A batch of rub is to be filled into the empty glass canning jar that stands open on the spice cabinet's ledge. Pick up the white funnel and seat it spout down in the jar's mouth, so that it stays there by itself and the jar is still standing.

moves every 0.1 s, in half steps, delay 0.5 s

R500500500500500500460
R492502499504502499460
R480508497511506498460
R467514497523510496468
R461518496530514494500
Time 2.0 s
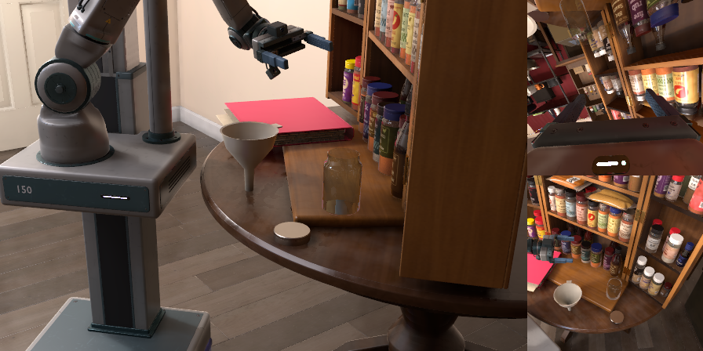C522 R524572603558506419581480555109e449506603

R459520496534516493500
R459520496536518494500
R461518496536518494500e470484483
R462518499536518494500e472486477
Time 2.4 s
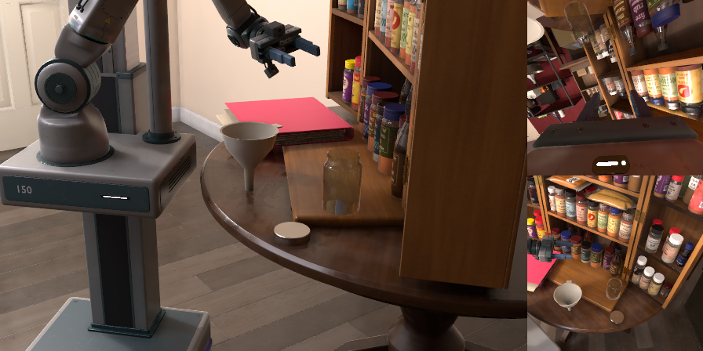C522 R520574602554514417583472549038e447504603

R465518498536516494500e471486474
R465518498536516496500e472486471
R466516500536518496500e470486470
R468518501536518494500e467486473
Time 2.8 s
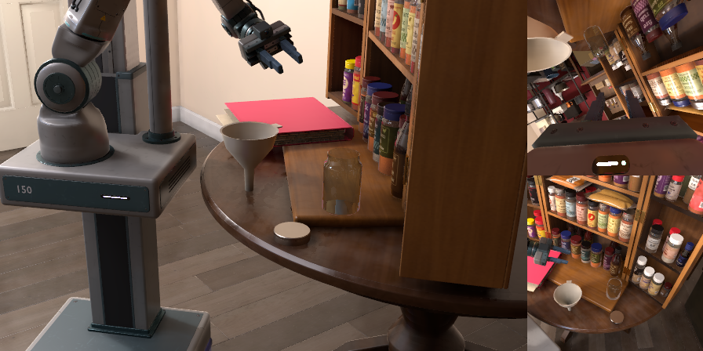C522 R512578601546530417586460533038e442501601

R470518502536518494500e461486477
R468518501536518494500e456484480
R468518501536516494500e458486476
R470518502536516494500e460488470
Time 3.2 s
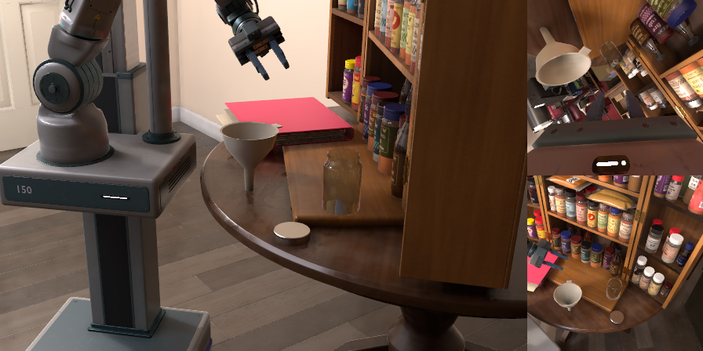C522 R505582601537552423586450508038e436498595

R470518500536518494500e460490468
R471518502536518494500e455490477
R470520502536516494500e449488483
R469520504536516494500e453492476
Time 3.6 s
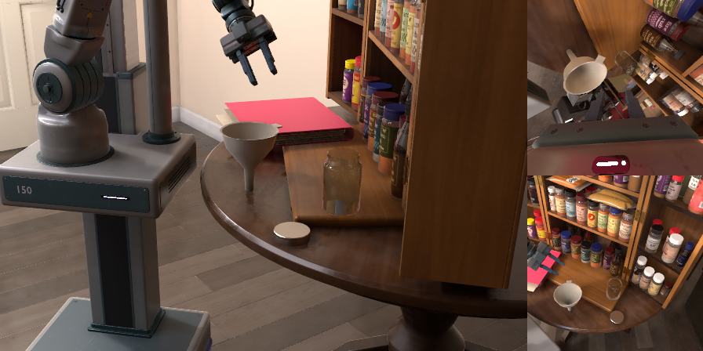C522 R499585601532566432584447487038e428496591

R470520502536518496500e463500457
R470520502536518496500e473508435
R470522500536518494500e479516418
R468524501536516494500e481520412
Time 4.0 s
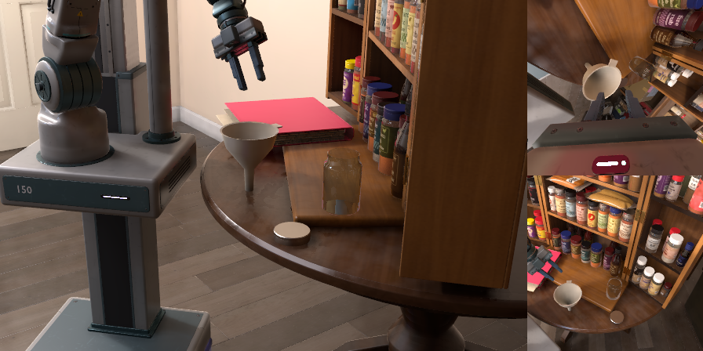C522 R492589602528582450578450462038e419493586

R470530500536516494500
R472534500536516494500
R479538499527514495500
R488540498516508497500
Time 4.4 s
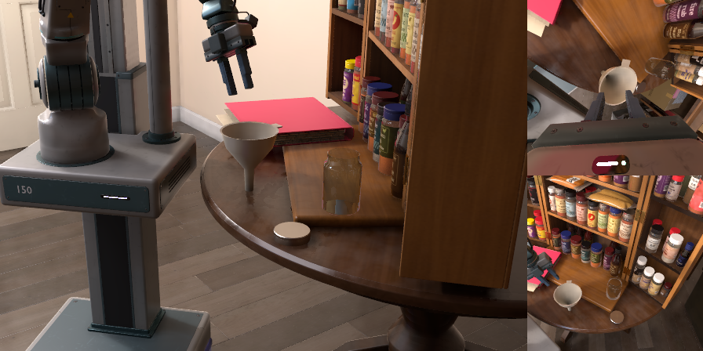C522 R486593602527591469570459441038e413494574

R496530499506502500500
R498514499
R499502497
hold
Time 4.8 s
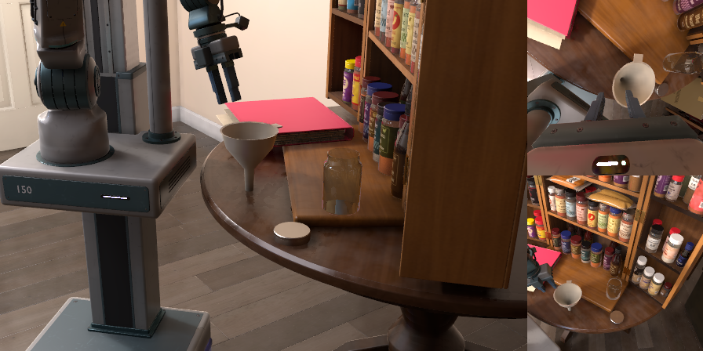C522 R481600602528595486561471427038e409499560

R500500500
R501504498
R507514492
R513528488
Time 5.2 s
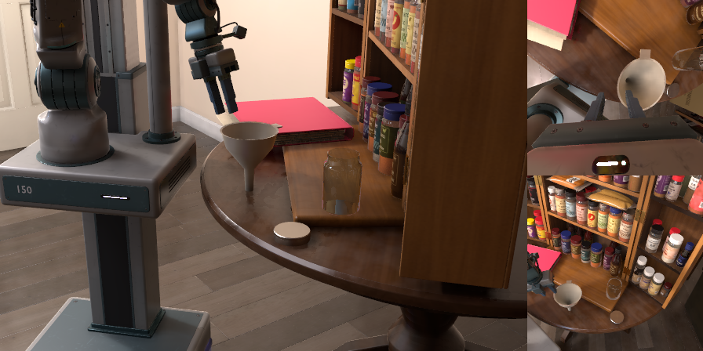C522 R481603602528595488561472426038e409499561

R516538485
R515542488
R512538491
R510528497
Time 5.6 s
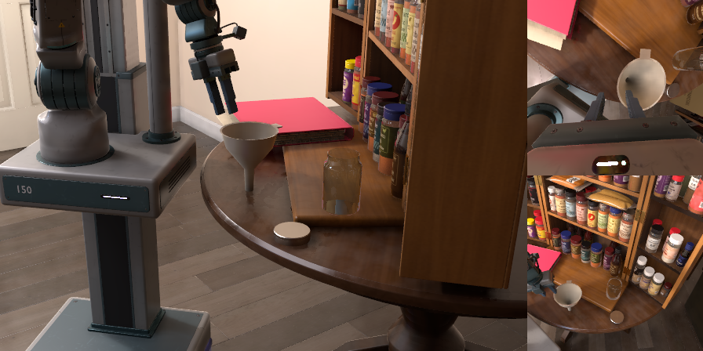C522 R481604601528595488561473426038e410498561

R505516498
hold
hold
R500498500500502500462
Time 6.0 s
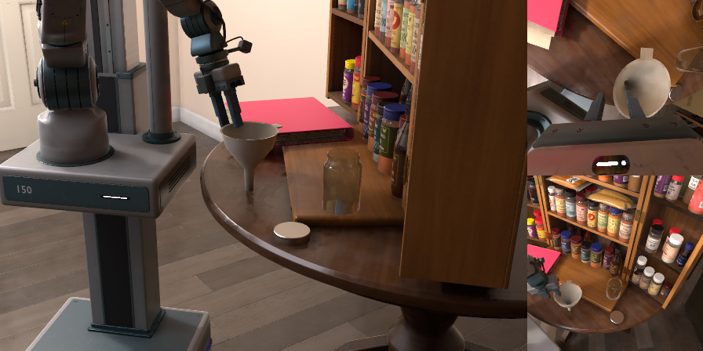C522 R484612599528595487562473426038e416497567

hold
hold
hold
hold
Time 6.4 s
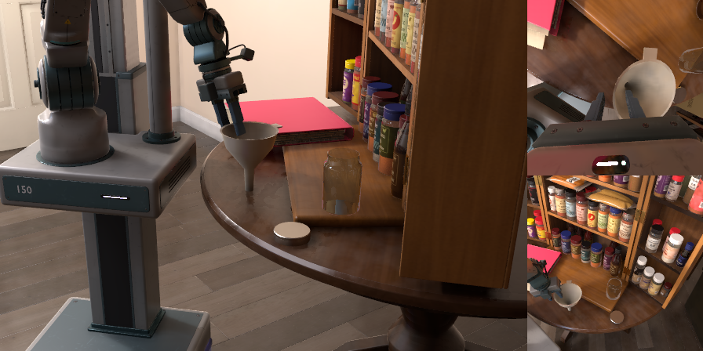C522 R485615599528595488562472426038e418498568

R500486500
R503462497e471500481
R509430493e458506463
R517406487e453512449
R528396481500502500500e462516448
